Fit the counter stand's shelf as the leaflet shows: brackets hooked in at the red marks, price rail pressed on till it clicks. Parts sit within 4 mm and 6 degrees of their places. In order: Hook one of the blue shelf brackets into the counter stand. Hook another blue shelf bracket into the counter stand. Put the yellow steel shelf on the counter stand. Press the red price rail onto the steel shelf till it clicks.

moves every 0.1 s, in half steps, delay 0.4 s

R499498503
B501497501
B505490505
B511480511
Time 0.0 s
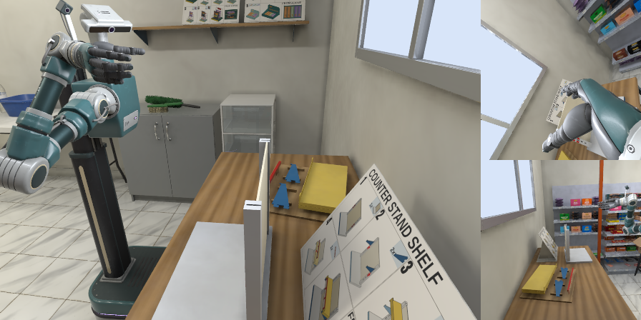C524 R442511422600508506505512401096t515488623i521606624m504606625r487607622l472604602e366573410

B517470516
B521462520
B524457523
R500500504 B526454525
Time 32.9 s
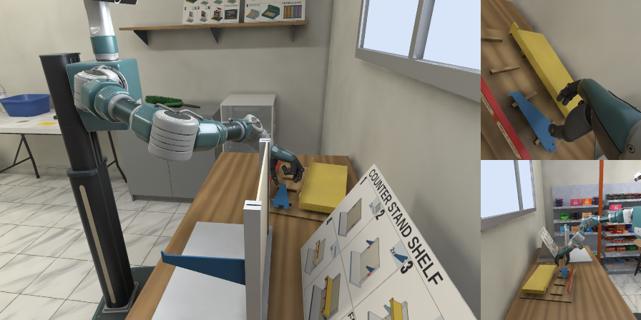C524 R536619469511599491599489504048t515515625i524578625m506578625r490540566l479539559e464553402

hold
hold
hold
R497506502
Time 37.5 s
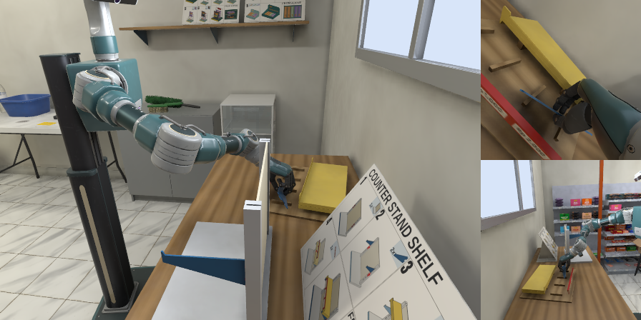C524 R535628470512599494599488493001t515538623i524554625m506554625r490540564l479539558e464559405

R498504508464512504500i499493498r500501497l500501498
R498504508464512504500
R498504508464512504500
R498504508468510502500r499501498l500501499
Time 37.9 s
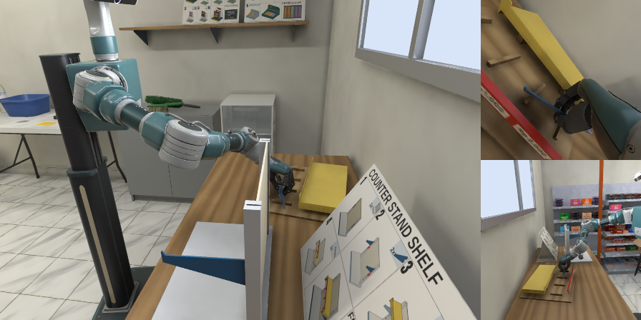C524 R535628470510597480599488490000t515538623i523552624m506552624r490540561l479539555e468559411

R497504507478506502500
hold
Rr500502499l500501499
hold
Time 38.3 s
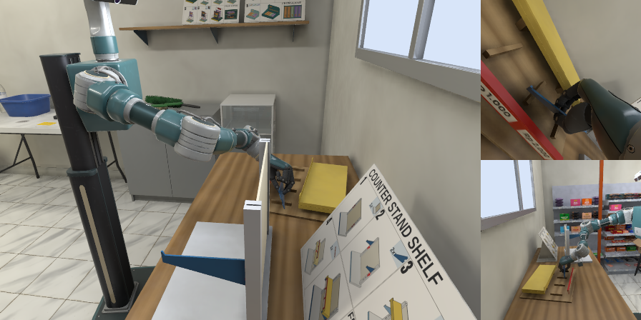C524 R535628470505589455598486485000t515538623i523552624m506552624r490541558l479540553e475560425

hold
R498490501
R497478499
R498468501t502513495i498493497m499492496e503480493
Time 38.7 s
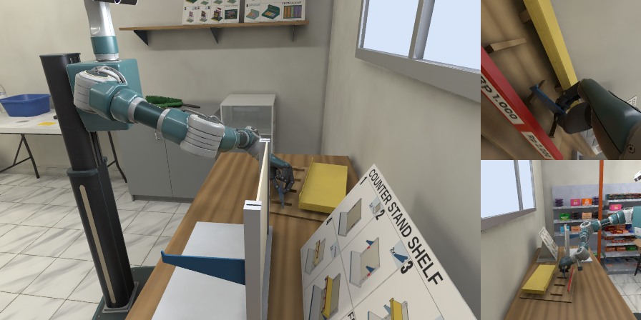C524 R535628470504586449598486484000t514538623i523552624m506552624r490543556l478542551e476560427

R497464502501500497500e504478495
R498464504
R498468501
R498478501
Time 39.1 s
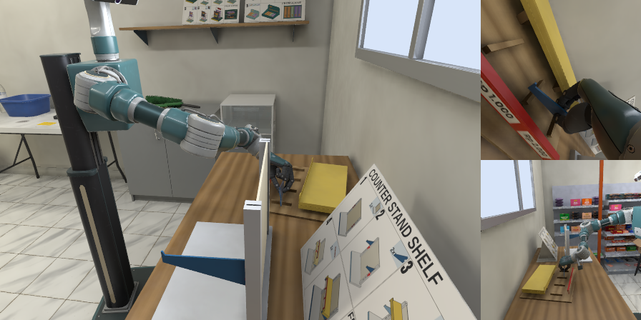C524 R535626470504586449598486484000t515538623i523552624m506552624r490543556l478542551e476560427

hold
hold
hold
R500492496499496503500
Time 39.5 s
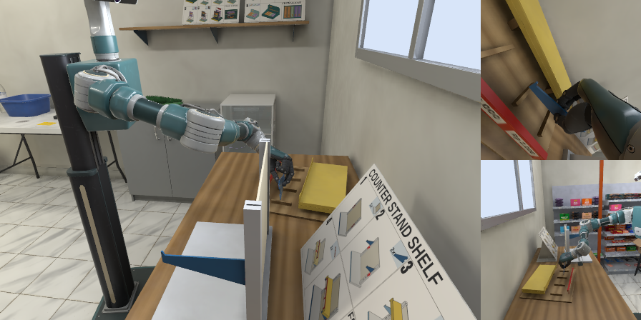C524 R535620470505586449598485484000t515538623i523552624m506551624r490543556l478542551e476556426

R500484486498492504500
R500472471499484506500
R501466461499476510500
R504460450500470512500
R504462447500466512500
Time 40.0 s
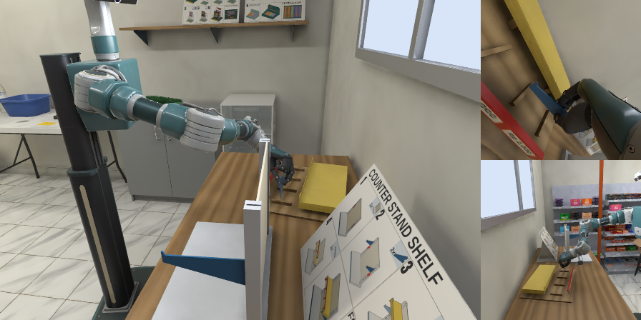C524 R535618469505586449598486486000t515538623i523552624m506551624r490543556l478542551e476554423

R502466448500464512500e461462428
R503472453500462512500e461462435
R503476457500460512500
R501482461500460512500
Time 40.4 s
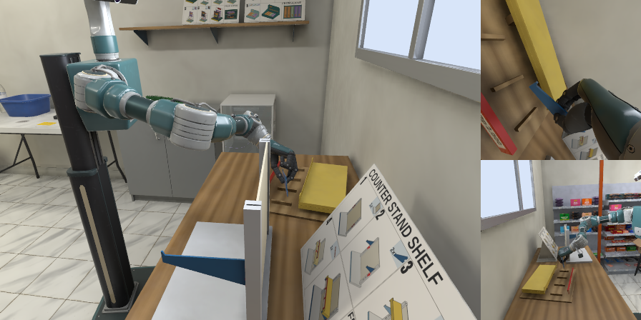C524 R536611459508586450600494505000t515538623i523552624m506551624r490543556l478542551e470548410

R498484468500462512500
R496488476500462512500
R496488483500462512500
R494488487500462512500
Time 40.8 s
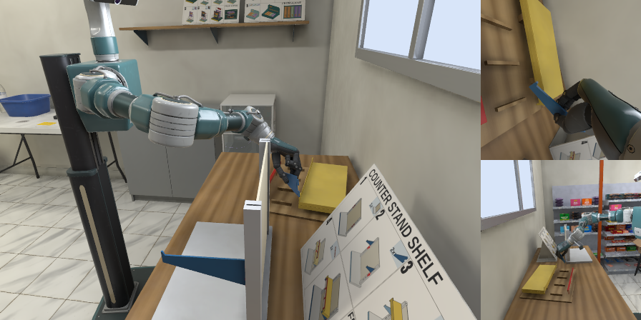C524 R537607451513587453596501529000t515538623i523552624m506551624r490543556l478542551e464543401

R490488495500462512500
R487486501500464512500e483482485
R481486507500464512500e488480489
R476484511500464512500
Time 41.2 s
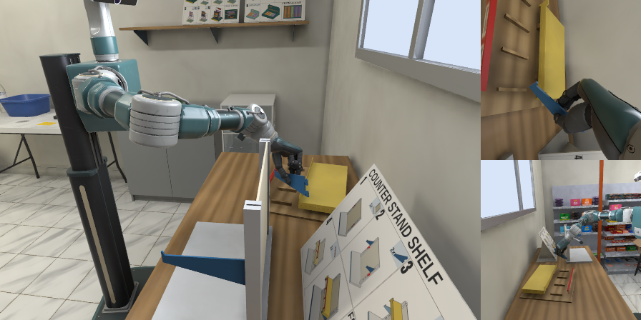C524 R537605446518588457585509553000t515538623i523552624m506551624r490543556l478542551e457539393

R468482513502462511500
R461476513503462512500
R449474509503464512500
R438472504505464511500
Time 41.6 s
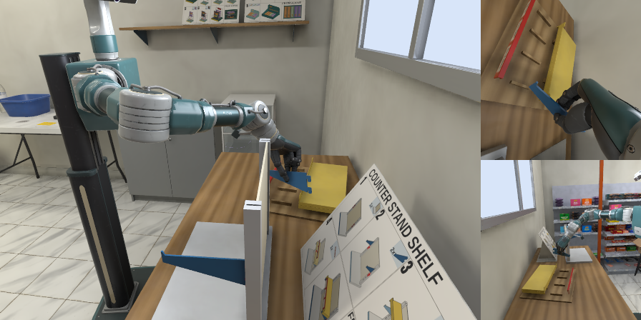C524 R534603447521590463565515574000t515538623i523552624m506551624r490543556l478542551e453535389

R427472490508466512500t502512496
R418474477511468510500
R410476460514472510500
R406480446515474509500
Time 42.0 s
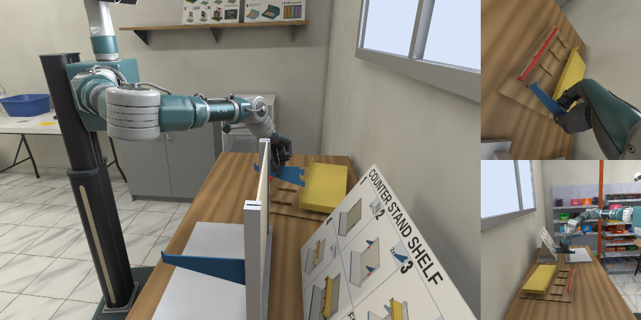C524 R525598449523593471543517589000t515538623i523552624m506551624r490543556l478542551e448533385

R408484435514478507500
R414490429514482507500
R423494428514486507500
R433496434513490506500
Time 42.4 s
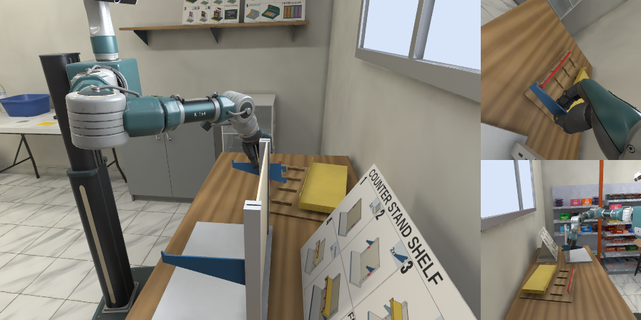C524 R511594443521596482525512596000t514538623i523552624m506551624r490543556l478542551e437534378

R450498449509492503500
R467498467507496503500
R484500486
R495500496
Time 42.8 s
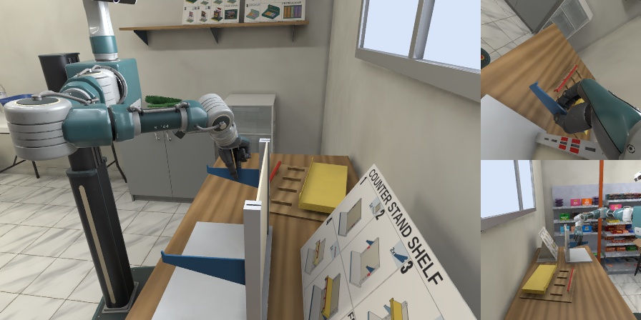C524 R495592430519598495513503599000t514538623i523552624m506551624r490543556l478542551e416535371

R498500501498500501500
hold
Rm499492496
R498498501
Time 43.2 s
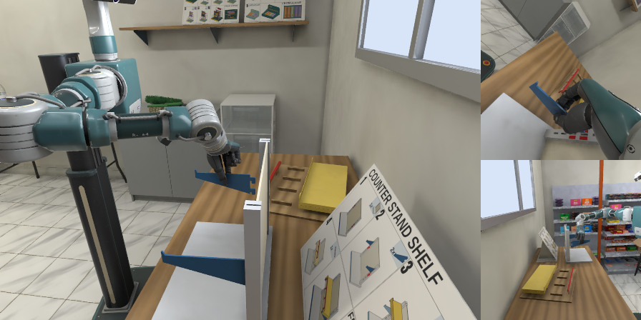C524 R489592424518598500511498599000t514538623i523552624m506551624r490543556l478542551e406535370

R503498501499498503500
R507498500
R510498501
R510498501
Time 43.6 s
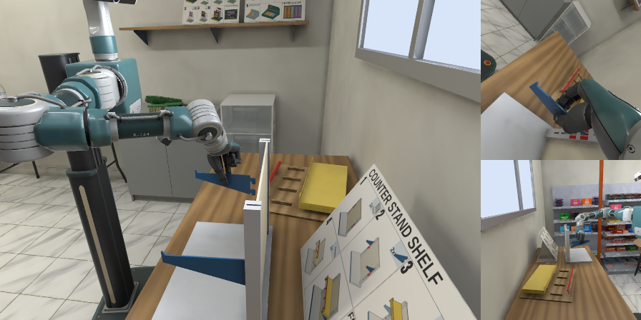C524 R489592424518598499511499599000t514538623i523552624m506551624r490543556l478542551e407535370

R513498501
R514498500
R513500499
R509502499
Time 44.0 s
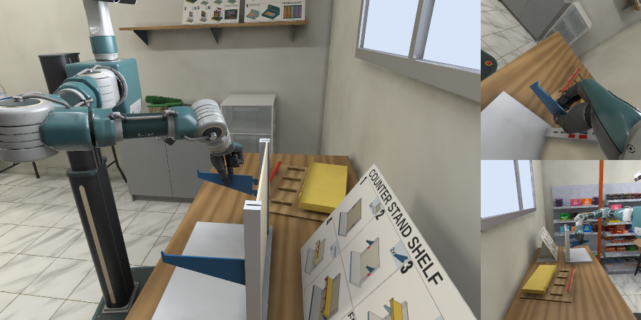C524 R491592423516599499510499600000t514538623i523552624m506551624r490543556l478542551e409535370

R506504501
R502506503
R501506502
R501506502
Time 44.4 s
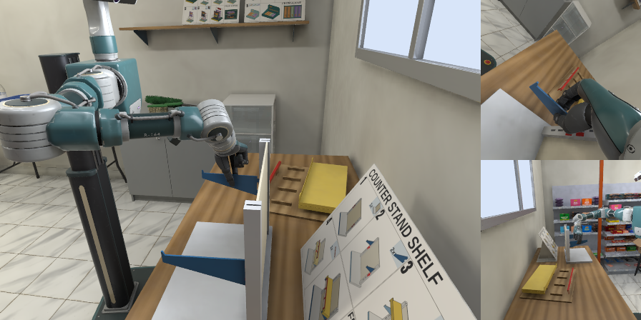C524 R494592423516599499510499600000t514538623i523551624m506551624r490543556l478542551e411535370

R501504502499500498500
R498504501
R497504502500500496500
R497504502
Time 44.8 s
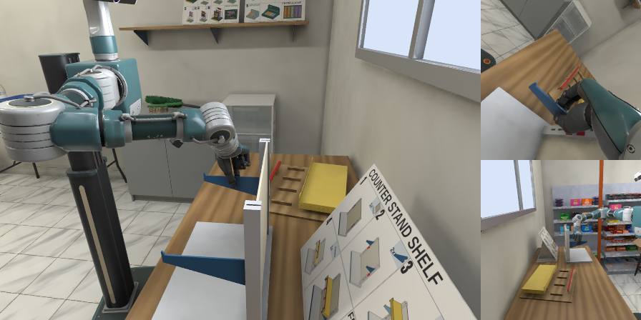C524 R495594423516599499510499600000t514538623i523551624m506551624r490543556l478542551e413535371

hold
hold
Rt501513496i499494498m499491495
hold
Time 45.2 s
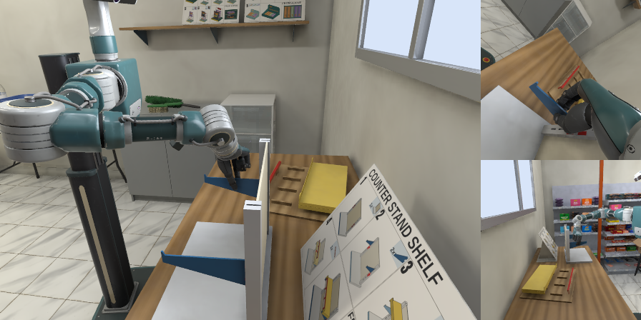C524 R495595423518598499510499600000t514538623i523551624m506551624r490543556l478542551e413536371

Rt501510497i499495498m500493496
Rt500503499i499498499m500498499
Rt500499500i500501500m500501500
Rt500499500i500501500m500501500
Rt500498500i500502500m500502500
Rt500498500i500503500m500502500
Rt500494500i500507500m500507500r500499501l500499501
Ri500509500m500510500r500499502
Rm501509501r500498506l501498505
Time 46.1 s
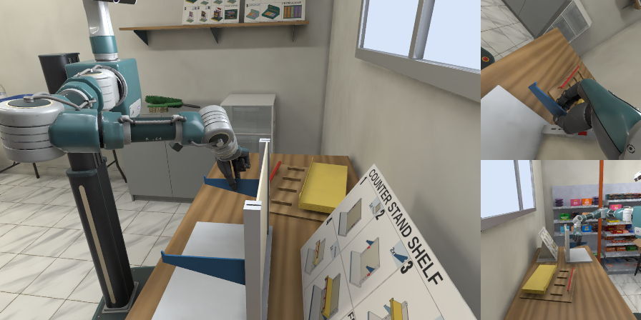C524 R495595423518598499510499600003t514536624i523553625m506553624r490543556l478542551e412536371

Ri501504501r500499504l501499503
Rt501499501i501502501r500499507l501499506
Rr500499505
Rt501500500r500499503l500499504
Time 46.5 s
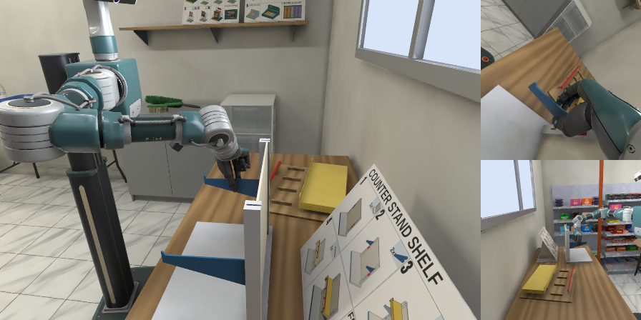C524 R495595423518598499510499600017t514530624i523562625m506562624r490542559l478540553e412536371

Rr500500501
Rr500500501
hold
R497496502
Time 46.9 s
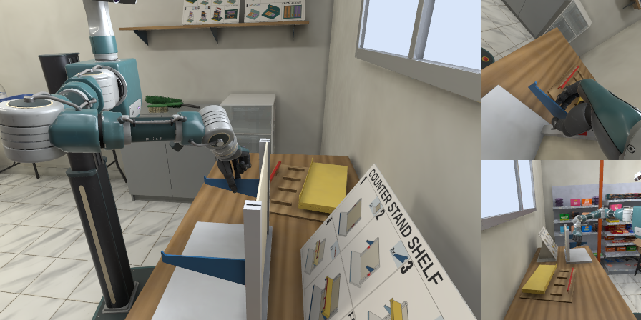C524 R495595423518598499510499600020t515529625i524564626m507564625r490540565l479539559e412536371

R497490502
R497478502
R497464502
R499454503
R499448503
R498452504
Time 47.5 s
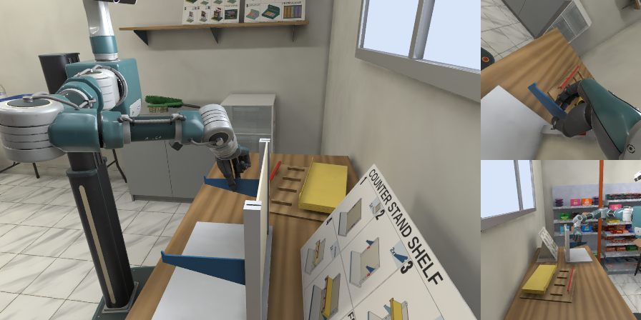C524 R495593423518598499510499600019t515530624i524564626m507564625r490540566l478539560e412535371

R497462502
R497480502
hold
hold
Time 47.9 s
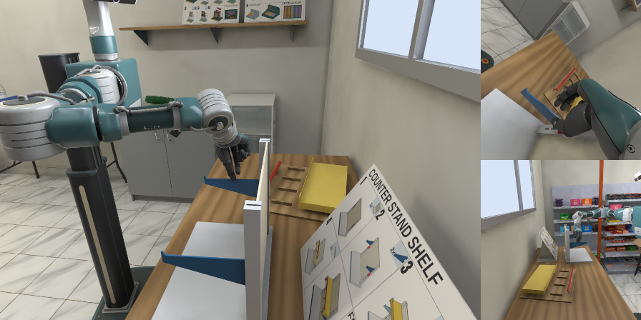C524 R495585423518598499510499600019t515530624i524564626m507564625r490540566l478539560e412535370

hold
R497498502i500501500
Rt500495501i500507501m500503500r500500501
Rt499483503i499520503m500513503r500498512l501499504
Rt500469501i498531501m499528502r498512541l501501526
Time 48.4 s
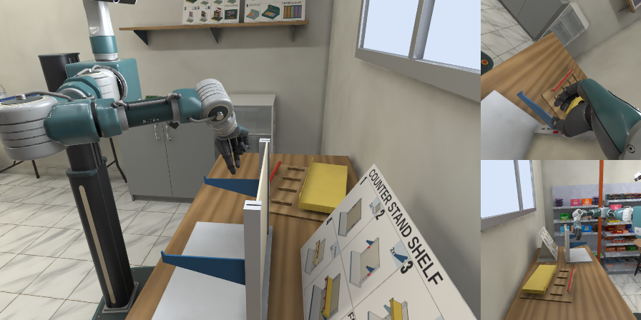C524 R495582423518598499510499600020t515530624i524564626m507564625r490540566l478539560e412535370

Rt500467498i497530498m498532501r497546553l497524546
Rt501475496i498521496r497564539l492559538
Rm498516497r499552513l492562514
Rr501522499l496536497
Rr501509498l500512495
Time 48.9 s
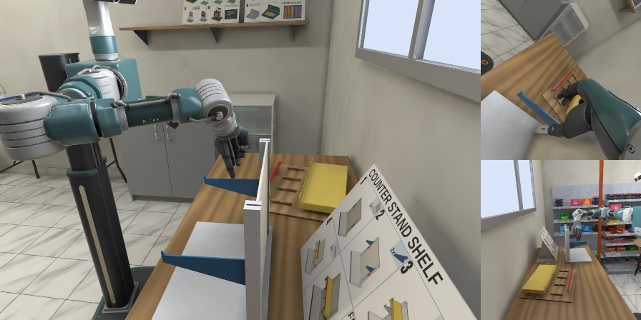C524 R495581423518598499510499600077t515501626i522595627m506590628r488553609l479541589e411534370

Rl501504498
hold
hold
Rl500502499
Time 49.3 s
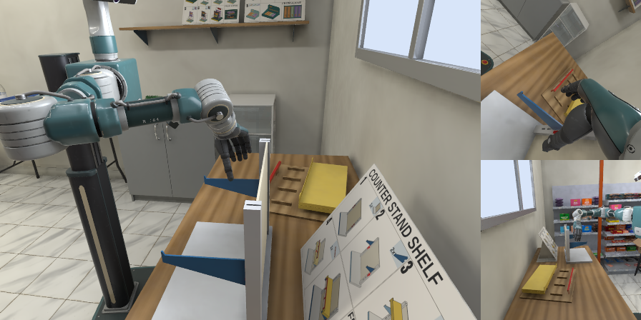C524 R495581423518598499510499600096t515488623i521605624m504606625r488603622l471599605e411534370

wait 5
R499498503t500502501i500499500m500499500
R507496510498502501500t500512501i500494501m500493500r500494500l500496502
R516494521498506501500t500517502i500489501m500488501r500488500l500491505
R532490539497510502500t500514500i500492499m500487500r500488500
R547486555497516502500t500511500i500494499m500488500r500489500l500494503
R564484570497522502500t500511500i500493499m500488500r500488500l501492503
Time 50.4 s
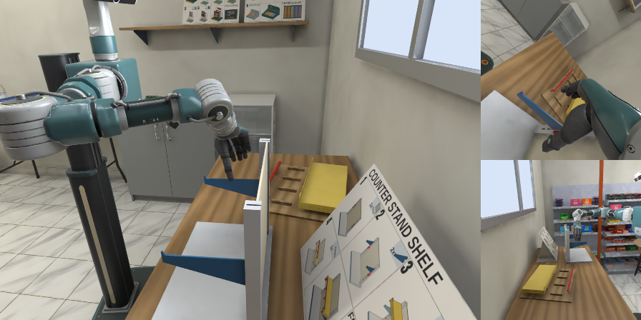C524 R495581423518598499510499600096t515489623i521603625m504606625r488606622l472604602e412534371

R573484577497526502500t500513500i500489500m500488500r500488500l501489502
R580486579496528500500t500511500i500489500m500488500r500488500l500489501e590470537
R580488577496530500500t500509500i500488500m500488500r500488500l500489500e588464541
R580490572496532498500t500509500i500488500m500488500r499488500l500488500
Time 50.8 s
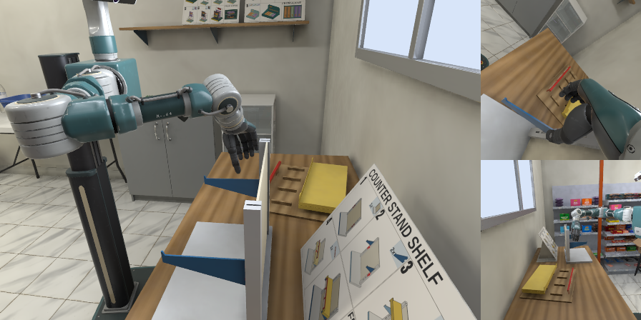C524 R501580429516599496516501599071t515506624i521592626m504591625r488592622l472596607e419534372

R577498567495534496500t500503500i500489500m500495500r500495500l500488500
R575500561497536492500t500503500i500494500m500496500r500495500l500495500
R572504553497536492500i500499500m500499500l500497500
R567506540499536491500t500508498i500497499m500496499
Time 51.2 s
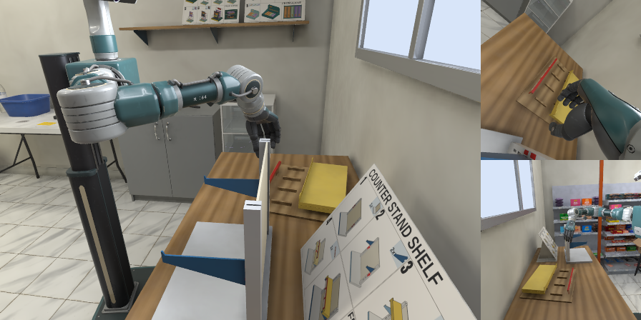C524 R519577446513599489537505593039t515521625i521576626m504574625r488575622l473580609e442529381

R561508532500536488500t500502500i500498500m500499500e540488536
R551508524501536487500t500507498i500495499m500498499
R545506518501536487500t500498500i500501500m500501500
R542506513503538486500i500501500
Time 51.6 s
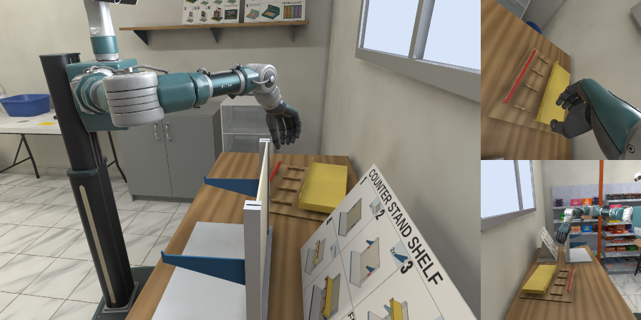C524 R534578457513598484558505581029t515525625i521569626m504569625r488568622l473571609e455526391

R539504513505538485500t500496501m500501501
R535504513505536485500
R531502515506534484500
R526504519506534484500
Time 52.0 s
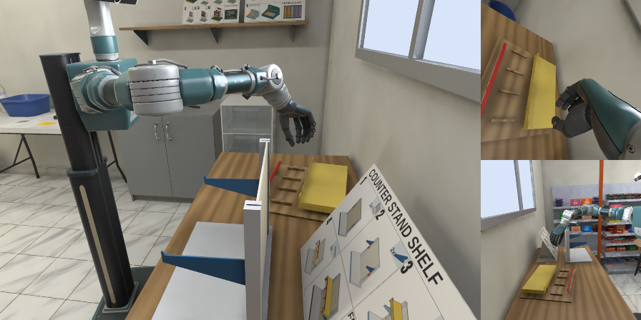C524 R544579461516597481575501566021t515530623i521565625m504567625r488568622l473570609e460525396

R522508519508534483500
R520512523510532482500e522514526
R518516524510532482500
R515522531510530479500
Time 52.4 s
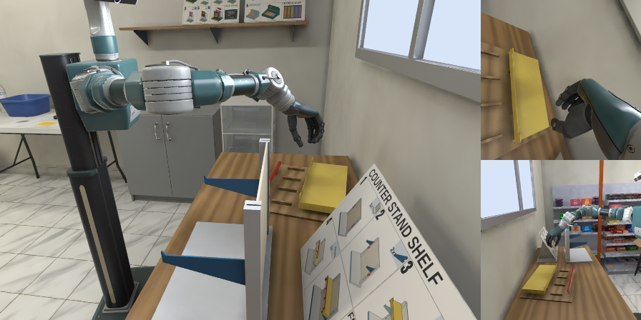C524 R552580464521596480588491546026t515526624i521567625m504568626r488568622l473570609e464526401

R512532533512530478500
R507542536511530476500
R505548537511528476500
R502556539510526475500
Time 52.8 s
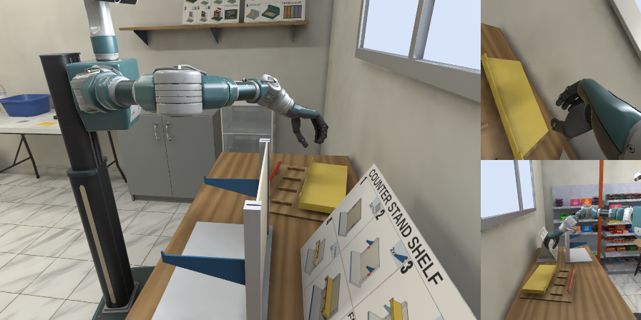C524 R557582468527594481594478524026t515526624i521567625m504568626r488568622l473570609e469529406

R499564539510526475500e521558551
R494576542509524473500e519566559
R491582541508522471500e514572562
R487584539508520471500e509578566
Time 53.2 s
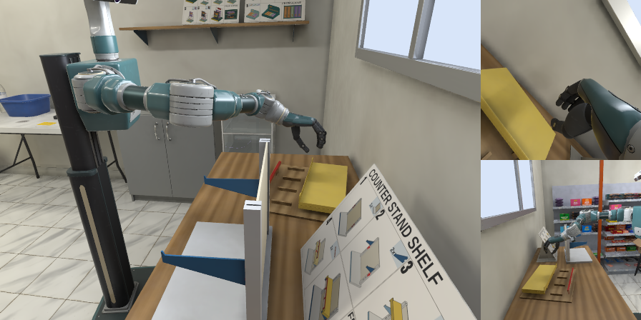C524 R560591475539590482592460500026t515526624i521567625m504568626r488568622l473570609e474540416

R488574534507518474500e505572566
R490556525505514482500
R494534516502508489500
R495516508
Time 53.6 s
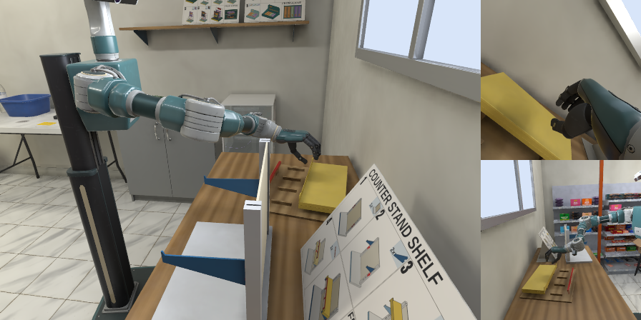C524 R559604482551584480583446485026t515526624i521567625m504568626r488568622l473570609e477550425

hold
hold
R498498501500500500500
hold
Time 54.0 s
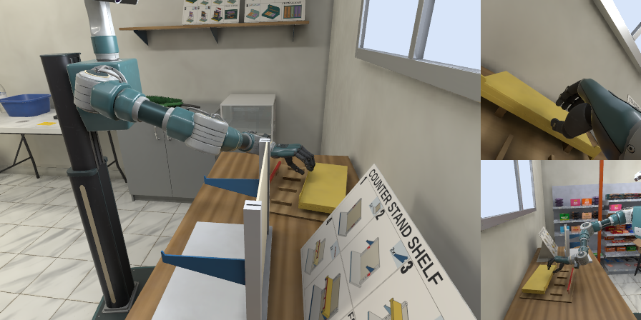C524 R558616487560577478572436474026t515526624i521567625m504568626r488568622l473570609e477562435

R498500501
R499506503
R499514503
R499520503
R499524503
R498526504
